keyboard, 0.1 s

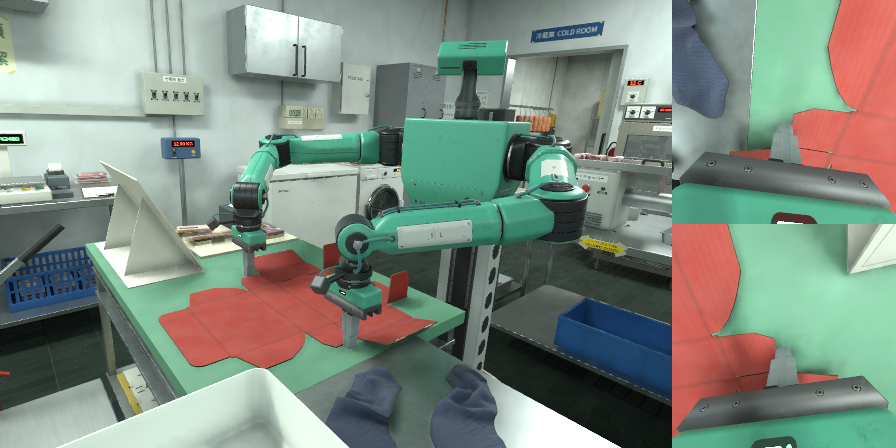R -219 414 1008, -1 100 0, -62 0 78, 0. L 43 414 683, 0 100 0, -63 1 77, 0. Base. Camera 427, 1 26 97, 100 -4 0

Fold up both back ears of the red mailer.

R> r4 L> r3
